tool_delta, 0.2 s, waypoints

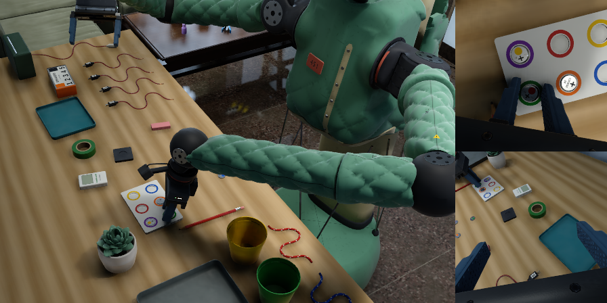R -338 760 1311, 1 55 -83, -100 -1 -1, 110. L -101 955 859, -26 96 -2, -8 0 100, 27. Camera 977, 3 66 75, 100 -5 0

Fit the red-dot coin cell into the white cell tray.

R500500500500500500500 L499510485500500500515
